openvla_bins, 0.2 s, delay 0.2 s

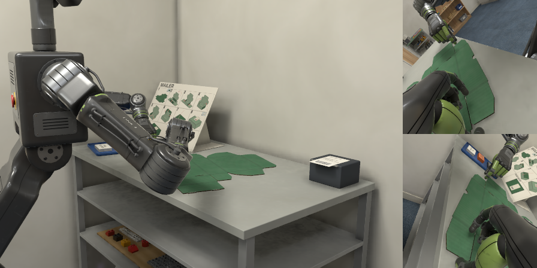R -120 142 1367, -4 94 33, -33 -32 89, 30, tips 16 15 123, 16 76 119, 6 43 73, -10 40 65, -21 39 58. L -231 75 1676, 5 99 9, -34 -7 94, 40, tips 16 -9 119, 15 -83 117, 6 -43 74, -10 -40 66, -21 -39 60. Base. Camera 442, 0 -98 -20

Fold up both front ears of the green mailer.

128 131 128 128 128 128 83 129 131 124 129 125 125 128 128 128 128 128 128 128 128 128 128 130 128 128 128 128 79 129 127 126 129 130 126 128 128 128 128 128 128 128 128 128 128 128 128
